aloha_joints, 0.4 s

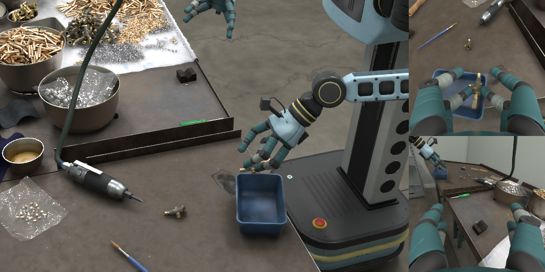R joints -9 53 -3 134 -101 34 -127, 458 -129 151, 60 75 -27, 80 -57 21, 112, tips 19 -66 131, 19 66 131, -19 66 131, -19 -66 131. L joints 91 91 -101 113 -115 41 -71, 537 417 103, 70 -3 -71, -18 -97 -13, 44, tips 19 30 131, 19 -30 131, -19 -13 128, -19 13 127. Torso joints 585. Camera 939 1305 919, -25 -75 -61, -95 30 1
[1.593, 1.591, -1.754, 1.971, -2.001, 0.708, -1.232, 0.40, 0.019, 0.030, 0.131, 0.019, -0.030, 0.131, -0.019, -0.013, 0.128, -0.019, 0.013, 0.127, -0.158, 0.929, -0.049, 2.341, -1.760, 0.598, -2.225, 1.00, 0.019, -0.066, 0.131, 0.019, 0.066, 0.131, -0.019, 0.066, 0.131, -0.019, -0.066, 0.131, 0.585]

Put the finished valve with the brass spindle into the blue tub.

[1.572, 1.621, -1.734, 1.831, -1.814, 0.657, -1.485, 0.40, 0.019, 0.030, 0.131, 0.019, -0.030, 0.131, -0.019, -0.002, 0.123, -0.019, 0.002, 0.123, -0.158, 0.929, -0.049, 2.341, -1.762, 0.598, -2.223, 1.00, 0.019, -0.066, 0.131, 0.019, 0.066, 0.131, -0.019, 0.066, 0.131, -0.019, -0.066, 0.131, 0.585]
